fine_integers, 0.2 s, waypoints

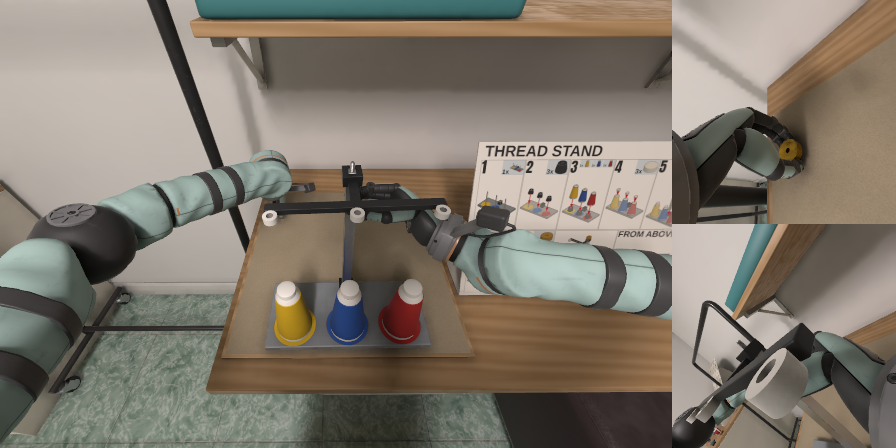R 487 -25 1033, -7 100 5, 100 7 0, 11, tips 13 27 104, 18 50 106, 3 51 105. L 732 148 802, 0 0 -100, -94 -35 0, 26, tips 13 -19 104, 20 -58 105, 6 -58 106. Base. Head 0 31. Camera 209 -1 1273, 71 0 -71, 0 -100 0
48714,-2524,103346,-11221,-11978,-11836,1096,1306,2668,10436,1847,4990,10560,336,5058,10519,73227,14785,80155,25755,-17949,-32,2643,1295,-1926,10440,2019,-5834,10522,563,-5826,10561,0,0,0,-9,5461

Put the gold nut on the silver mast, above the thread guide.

48724,-2528,103336,-11221,-11979,-11835,0,1415,4252,9893,1748,3811,10136,356,4488,10306,73215,14791,80158,25753,-17955,-36,1131,1295,-2626,10340,1919,-5534,10522,563,-5526,10461,3,4,5,-6,5462
